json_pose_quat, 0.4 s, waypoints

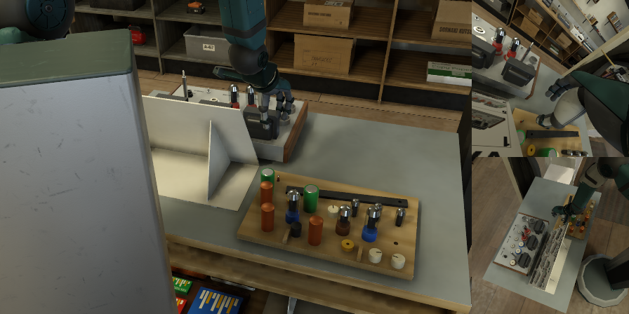R 406 -393 200, 1 0 -100, 64 -77 1, 44, tips 15 17 125, 24 76 125, 6 76 125. Base. Camera -492 -138 767, 80 -14 -59, -20 -98 -3
{"arm": {"position": [0.406, -0.393, 0.200], "rotation": [0.003, 0.941, 0.339, 0.002], "gripper": 0.044, "thumb": [0.015, 0.017, 0.125], "index": [0.024, 0.076, 0.125], "middle": [0.006, 0.076, 0.125]}, "base": [0.000, 0.000, 0.000]}

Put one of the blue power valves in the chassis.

{"arm": {"position": [0.252, -0.394, 0.153], "rotation": [0.001, 0.977, 0.212, -0.003], "index": [0.023, 0.076, 0.125], "middle": [0.006, 0.077, 0.126]}}
